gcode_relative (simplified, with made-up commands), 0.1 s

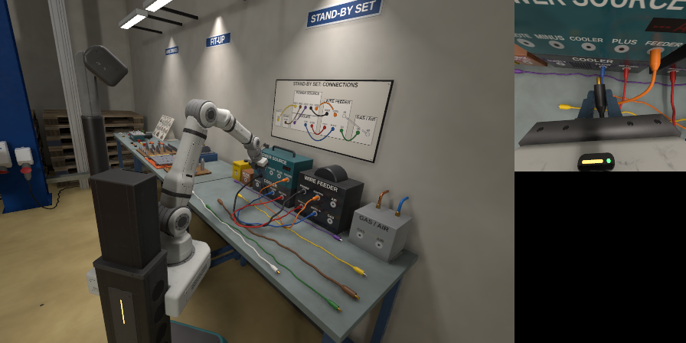R 609 -228 184, 42 -23 -88, -47 -88 1, 21. Base. Camera -637 -457 616, 93 19 -31, 23 -97 7

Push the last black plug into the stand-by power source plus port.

G91 G1 X2.4 Y-14.1 Z-2.3 A-0.2 B0.3 C-2.6 S0.4
